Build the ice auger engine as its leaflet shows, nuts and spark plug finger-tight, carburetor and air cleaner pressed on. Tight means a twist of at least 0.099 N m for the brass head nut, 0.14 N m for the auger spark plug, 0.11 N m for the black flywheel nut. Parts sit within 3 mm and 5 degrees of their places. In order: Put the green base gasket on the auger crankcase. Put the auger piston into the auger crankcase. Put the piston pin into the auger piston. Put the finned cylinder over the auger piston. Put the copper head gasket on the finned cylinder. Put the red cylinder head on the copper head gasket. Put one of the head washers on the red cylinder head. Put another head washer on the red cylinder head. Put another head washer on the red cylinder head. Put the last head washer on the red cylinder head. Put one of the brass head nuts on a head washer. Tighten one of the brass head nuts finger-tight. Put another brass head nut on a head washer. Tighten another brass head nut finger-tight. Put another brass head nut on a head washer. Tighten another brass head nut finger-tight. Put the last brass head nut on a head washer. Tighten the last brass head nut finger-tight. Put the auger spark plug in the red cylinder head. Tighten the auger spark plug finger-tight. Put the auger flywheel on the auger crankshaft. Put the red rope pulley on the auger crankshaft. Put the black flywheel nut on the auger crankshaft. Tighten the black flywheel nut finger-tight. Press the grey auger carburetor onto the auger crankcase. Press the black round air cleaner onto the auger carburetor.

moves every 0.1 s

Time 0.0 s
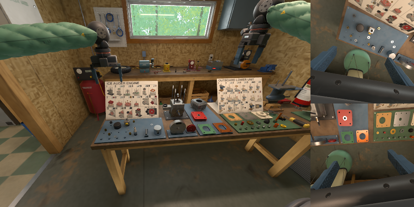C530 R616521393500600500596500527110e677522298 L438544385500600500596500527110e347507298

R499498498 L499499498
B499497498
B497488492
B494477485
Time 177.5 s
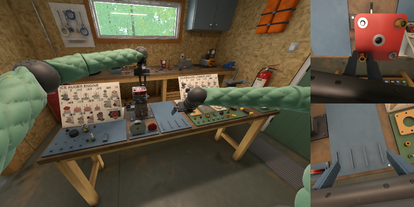C530 R541598392485582555597500526106e668541321 L476568436500600500401500486021e396523336

L499498499500442500500
L500498498500444500500
L500498498500444500500
L499498498500444500500
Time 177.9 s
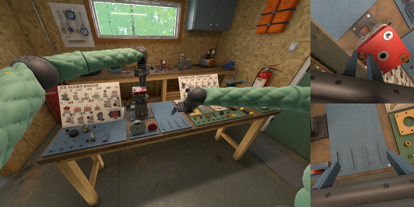C530 R541598392485582555597500526106e668541321 L476569436500600500445500417021e397520336

L499498498500443500500e511494502
L499499499500445500500
L500498499500456500500
L499498499500468500500
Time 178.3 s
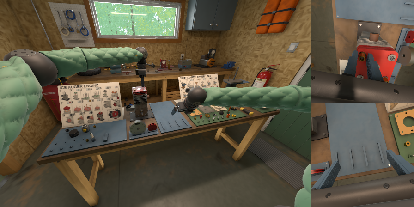C530 R541598392485582555597500526106e668541321 L476569436500600500519500402021e398515335

L499498498500482500500
hold
hold
L499498499500500500485
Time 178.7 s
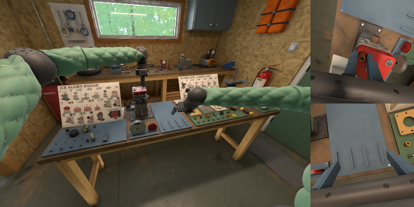C530 R541598392485582555597500526106e668541321 L476568436500600500534500406021e398514334

hold
hold
hold
L500499498500504500500
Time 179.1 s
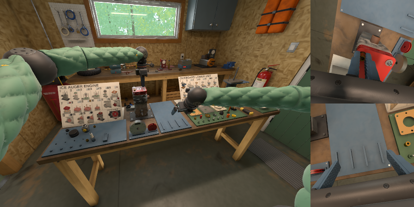C530 R541598392485582555597500526106e668541321 L476568436500600500535500406012e398514334

L500499498500524499500
L500499498500545499500
L499499498500555499500
L500499498500557499500
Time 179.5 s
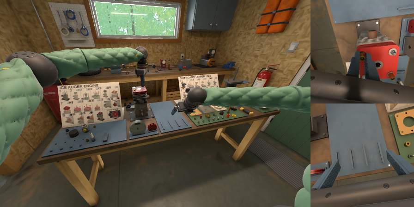C530 R541598392485582555597500526106e668541321 L476568436500600500481500402012e397517335

L500499498500557499500
L500499498500557499500
L500499498500558499500
L500499498500557500500
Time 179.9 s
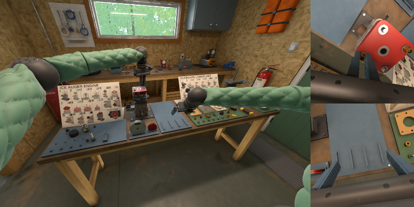C530 R541598392485582555597500526106e668541321 L476568436500600500415500447012e397522336

L500499498500558500500
L500499498500556499500
L499499498500556499500e507510505
L499499498500557500500
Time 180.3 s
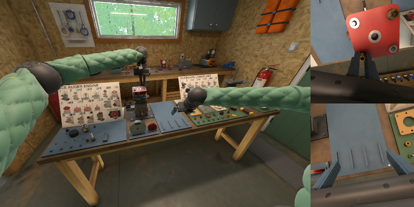C530 R541598392485582555597500526106e668541321 L476568436500600500402500518012e396524337

L499499498500557500500
L499499498500558500500
L499499498500557500500
L499499498500556500500
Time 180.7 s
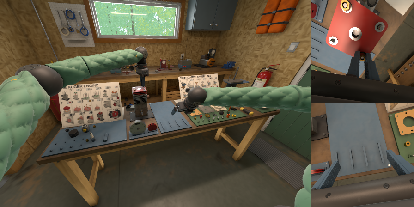C530 R541598392485582555597500526106e668541321 L476568436500600500448500586012e396527337

L499499498500556500500
L499499498500557500500
L499499498500557499500
L499499498500556499500
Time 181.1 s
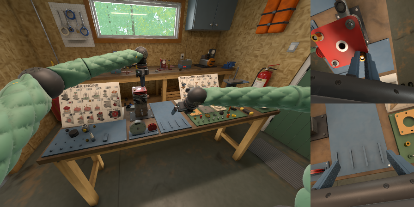C530 R541598392485582555597500526106e668541321 L476568436500600500539500592012e396530338

L499499498500556500500
L499499498500556500500
L499499498500557500500
L499499498500555500500
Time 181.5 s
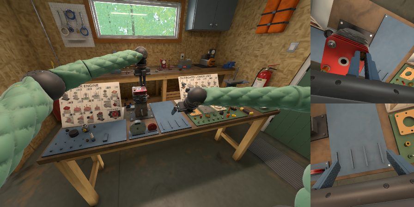C530 R541598392485582555597500526106e668541321 L476569436500600500595500532012e396532338

L499499498500544500500
L499499498500533500500
L499499498500518500500
L499499498500506500500
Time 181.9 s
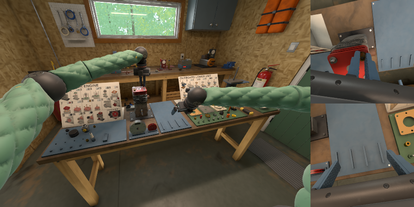C530 R541598392485582555597500526106e668541321 L476569436500600500599500484012e396533338

hold
hold
L499499498500500500510
L499499498500500500509
hold
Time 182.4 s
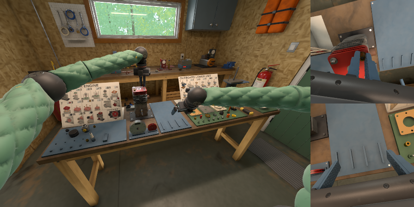C530 R541598392485582555597500526106e668541321 L476569436500600500598500482014e396533338

hold
hold
L500498499
L500498499500487500500
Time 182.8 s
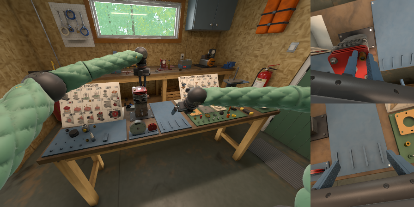C530 R541598392485582555597500526106e668541321 L476569436500600500598500482021e396533338

L500498499500465500500
L499498498500449500500e508496502
L499498498500444500500
L499497498500443500500
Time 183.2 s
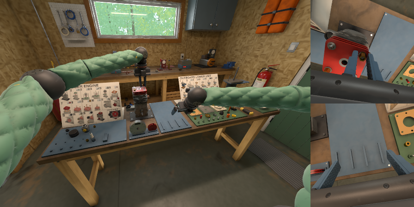C530 R541598392485582555597500526106e668541321 L476569436500600500589500546021e396531338

L500499499500444500500
L499499499500444500500
L499499499500444500500
L499498498500444500500
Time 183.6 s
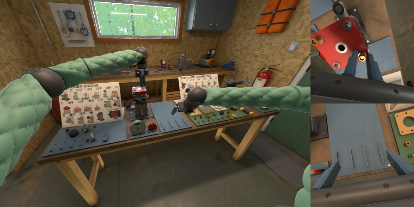C530 R541598392485582555597500526106e668541321 L476569436500600499527501596021e396529338

L499498498500443500500
L499498498501444500500
L499498499501443500500
L500498499500444500500
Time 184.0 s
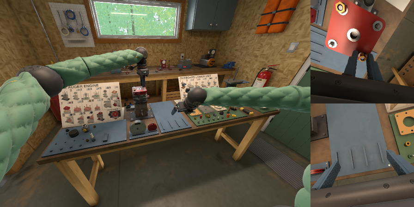C530 R541598392485582555597500526106e668541321 L476569436500600500447500585021e396527337

L500498499500442500500
L500498498500442500500
L499498498500443500500e508495501
L499498498500444500500
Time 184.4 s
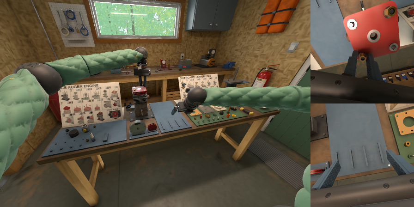C530 R541598392485582555597500526106e668541321 L476569436500600500403500526021e396524337

L499498498500444500500
L499499499500443500500
L499499499500443500500
L500498498500444500500
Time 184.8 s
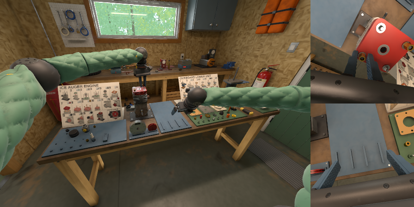C530 R541598392485582555597500526106e668541321 L476569436500600500422500438021e397521336

L499498498500443500500
L499498499500443500500
L499498499500444500500
L499498498500451500500
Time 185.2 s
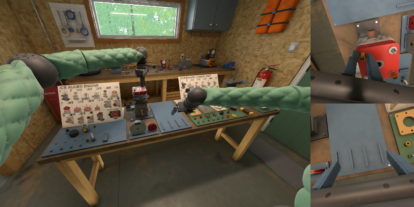C530 R541598392485582555597500526106e668541321 L476569436500600500495500400021e397518335

L500498498500461500500
L500498498500475500500
L499498499500489500500
L499498499
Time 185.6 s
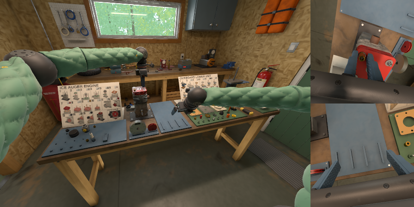C530 R541598392485582555597500526106e668541321 L476569436500600500534500406021e398516335

hold
L499499498500501500485
hold
hold
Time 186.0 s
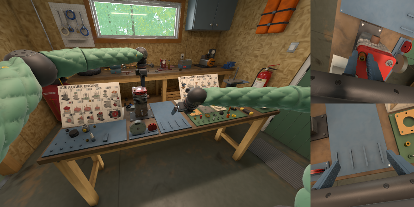C530 R541598392485582555597500526106e668541321 L476569436500600500534500406021e398516335

hold
hold
hold
L500498498500512500500
L500498498500534500500
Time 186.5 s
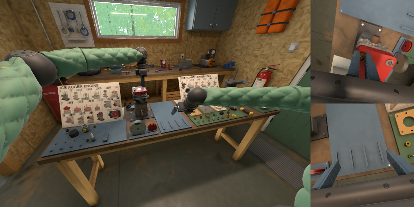C530 R541598392485582555597500526106e668541321 L476569436500600500528500404012e398516335

L500498498500551500500
L500498498500557500500
L500498498500558499500e507512506
L500498498500556499500
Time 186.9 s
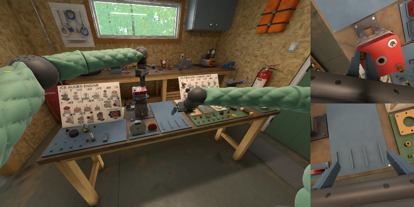C530 R541598392485582555597500526106e668541321 L476569436500600500452500412012e397519335

L500498498500557499500
L500498498500556500500
L500498498500556500500
L500498498500556499500
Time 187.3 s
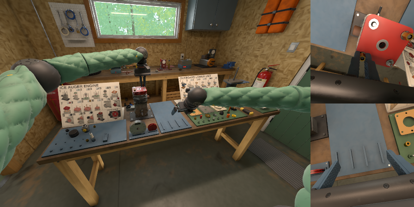C530 R541598392485582555597500526106e668541321 L476569436500600500406500467012e397523336

L499498498500557499500
L499498498500557499500
L499498498500558500500
L499498498500557500500
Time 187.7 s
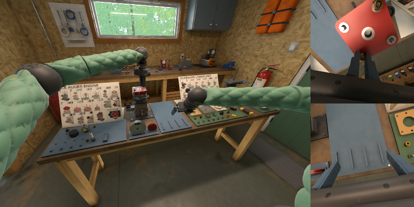C530 R541598392485582555597500526106e668541321 L476569436500600500418500557012e396526337

L499498498500557500500
L499498498500557500500
L499498498500557500500
L499498498500556500500
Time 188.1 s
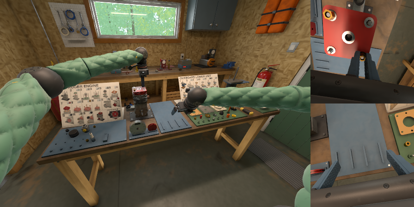C530 R541598392485582555597500526106e668541321 L476569436500600500489500599012e396529337

L499498498500555500500
L499498498500556500500
L499498498500558500500
L499498498500558500500
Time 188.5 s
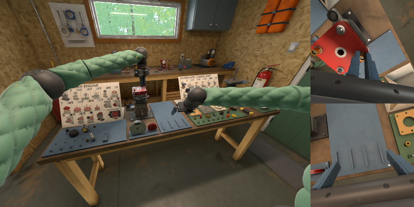C530 R541598392485582555597500526106e668541321 L476569436500600500566500575012e395531338

L499498498500556500500
L499498498500556500500
L499498498500553500500
L499498499500544500500
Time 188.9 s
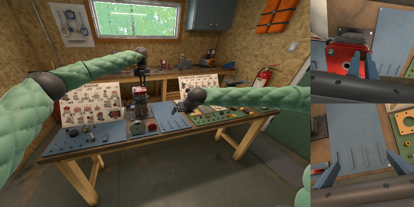C530 R541598392485582555597500526106e668541321 L476569436500600501599500515012e395533338

L499498499500530500500
L499498498500515500500
hold
hold
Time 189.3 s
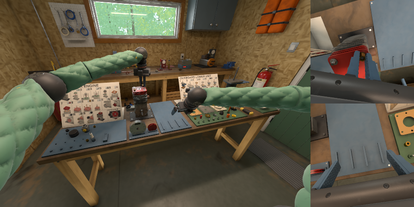C530 R541598392485582555597500526106e668541321 L476569436500600500598500479014e395534338

L499498498500501500510
L499498498500501500507
hold
hold
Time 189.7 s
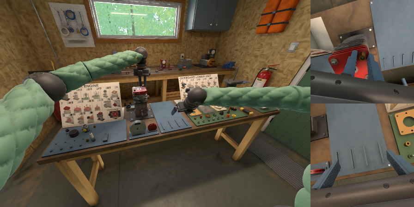C530 R541598392485582555597500526106e668541321 L476569436500600500598500478021e395534338

L500499499500496500500
L500499499500477500500e509500503
L500498498500456500500
L499497498500445500500
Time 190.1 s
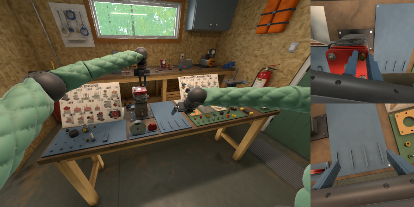C530 R541599392485582555597500526106e668541321 L476569436500600500599500511021e396533338

L499497498500443500500
L499497499500444500500
L499497499500443500500
L499497499500444500500
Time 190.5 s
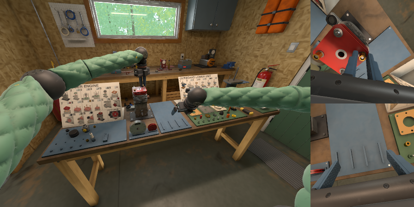C530 R541599392485582555597500526106e668541321 L476569436500600500558500581021e396531338

L500497498500443500500e509496502
L500497498500444500500
L499496498500448500500
L498488498500466500500
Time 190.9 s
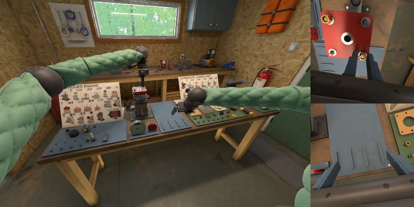C530 R541599392485582555597500526106e668541321 L476568436500600499489501599021e396528338

L496479496501486500500
L491474490501491500500
L485476484500488500500
L480483480500484500500
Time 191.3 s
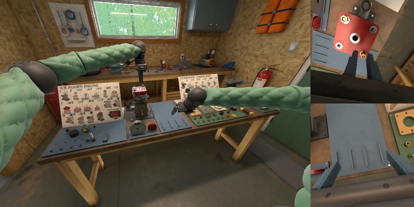C530 R541599392485582555597500526106e667541321 L473560433500600500462500593021e392523335

L478491478500482500500
L477497478500481500500
L478499478500482499503
L478502477499481499500
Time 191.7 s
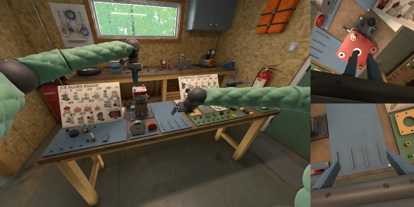C530 R541599392485582555597500526106e668541321 L463557423500600501437500577024e380521329

L478503477499481500500
L478504477500481500500
L478505477500482500500
L477507476500481500500
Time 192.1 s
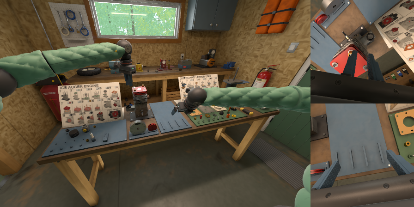C530 R541599392485582555597500526106e668541321 L454560414500600500418500557024e368522322

L477507477499481500500e479502486
L477508477499481500500
L478508477500481500500
L478509477500482500500
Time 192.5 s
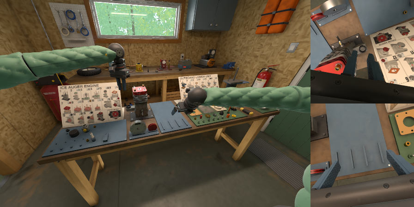C530 R541598392485582555597500526106e668541321 L445564405500600500405500531024e357522314

L478510478500481500500
L477512477499481500500
L478512477499481500500
L478512478500482500500
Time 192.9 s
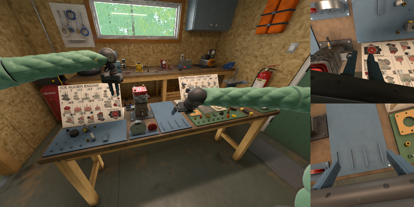C530 R541598392485582555597500526106e668541321 L436569396500600500400500504024e347524306

L478512477500481500500
L478513477500481500500
L477514477500481500500e482506481
L477514478500482500500e483506481
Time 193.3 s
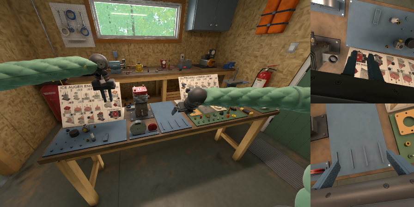C530 R541598392485582555597500526106e668541321 L427576387500600500403500476024e338526296

L478514477500481500500e483508481
L478516477499481500500e483509481
L478517477499481499500
L478518478500482500500
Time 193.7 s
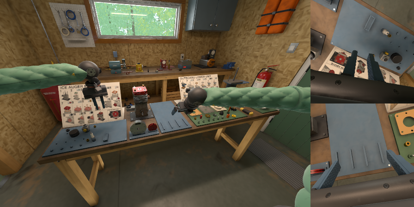C530 R541598392485582555597500526106e669541322 L418583377500600500414500449024e330529286

L477520477500481500500
L477520477500481500500
L477521477500481500500
L478524478500481500500
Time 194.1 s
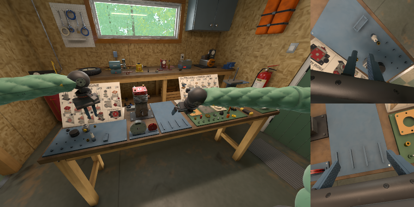C530 R542598392485582555597500526106e669541322 L408592368500600500431500427024e322533275

L479527478500482500500e487513479
L478532478500482500500e488514479
L480536479500483500500e490516482
L485536485500487500500
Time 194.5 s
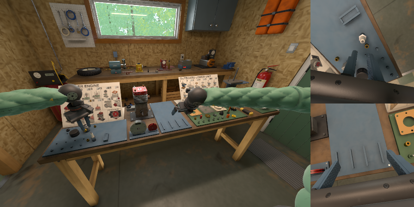C530 R542598392485582555597500526106e669541322 L400606360500600500453500412024e317539264

L491534490500492500500
L496525496
L499517498
L500508499
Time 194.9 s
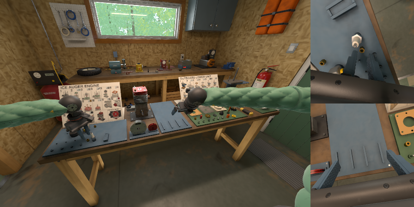C530 R542598393485582555597500526106e669541322 L397618357500600500459500409024e315545262

hold
hold
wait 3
L500499500
hold
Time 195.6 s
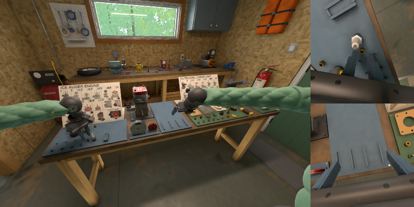C530 R542598393485582555597500526106e669541322 L397618357500600500459500409024e315545263

hold
hold
L500507499
L499515499500501500500
L499517499
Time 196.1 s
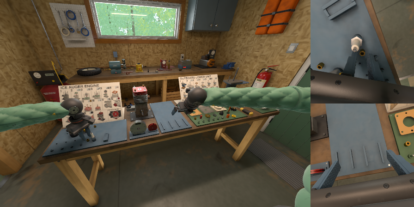C530 R542598393485582555597500526106e669541322 L397622358500600500459500409024e315546263

L499514499e503503507
L500509499e503502507
L500504499
hold
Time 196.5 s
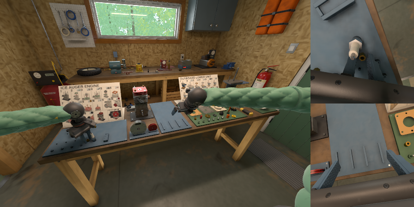C530 R542599392485582555597500526106e669541322 L397627357500600500458500409024e315548264

hold
L500499499500500500483
hold
hold
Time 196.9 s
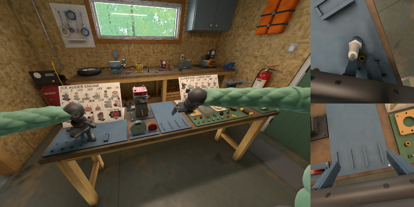C530 R542599392485582555597500526106e669541322 L397627357500600500458500409012e315548264

hold
hold
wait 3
L499489499
L499478499
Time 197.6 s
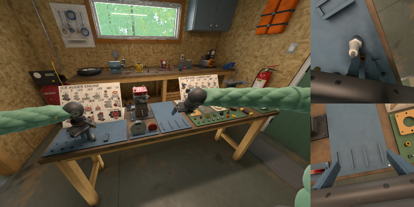C530 R542599392485582555597500526106e669541322 L397625357500600500458500409012e315548263

L500466500
L502458501
L507453504499498500500e506480509
L513452509499497500500
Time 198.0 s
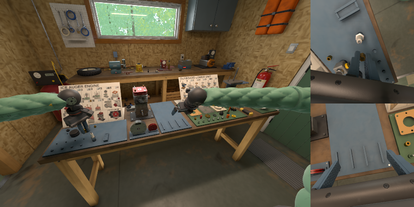C530 R542598393485582555597500526106e669541322 L399607359500600500460500408012e316541263

L520454514500496500500
L526457518500495500500
L530461520500494500500
L531464523500494500500e523480536
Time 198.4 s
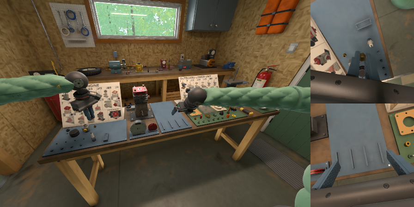C530 R542598392485582555597500526106e669541322 L410589367500600500467500406012e322532274

L533466524500493500500e526479537
L535470524500493500500e528482538
L537472526501493500500e530484538
L537473527501492500500e532485538
